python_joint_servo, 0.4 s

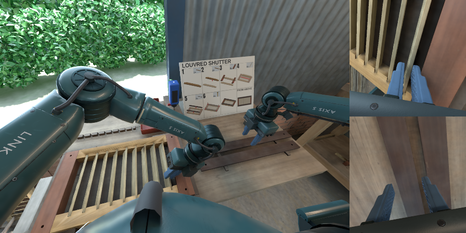R joints 92 76 -107 108 -94 76 -62, 399 -384 50, 0 0 -100, -100 -8 0, 47. L joints 96 -18 -118 87 -73 94 -76, 299 -23 39, -4 57 -82, 7 -82 -57, 13. Torso joints 410. Base. Head -9 43. Camera 111 -12 493, 72 -11 -68, -15 -99 0
right.servo_j([1.605, 1.324, -1.859, 1.887, -1.639, 1.328, -1.080])
right.gripper.move(0.047)
left.servo_j([1.674, -0.308, -2.066, 1.520, -1.272, 1.648, -1.333])
left.gripper.move(0.013)
torso.move(0.410)
base.move(0.000, 0.000, 0.000)
head.move(-0.152, 0.751)

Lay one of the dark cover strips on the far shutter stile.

right.servo_j([1.605, 1.323, -1.859, 1.889, -1.639, 1.329, -1.077])
left.servo_j([1.772, -0.168, -1.985, 1.654, -1.261, 1.654, -1.355])
